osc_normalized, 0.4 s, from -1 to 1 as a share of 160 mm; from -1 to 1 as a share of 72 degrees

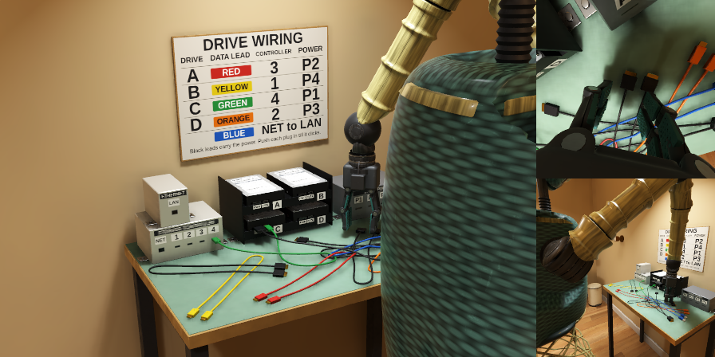R 648 -248 37, -4 4 -100, -78 -62 0, 53. Base. Camera -494 692 619, 82 -49 -30, -52 -85 -3

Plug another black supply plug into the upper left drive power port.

[-0.003, 0.008, -0.005, 0.000, 0.000, 0.000, 0.46, 0.000, 0.000, 0.000]
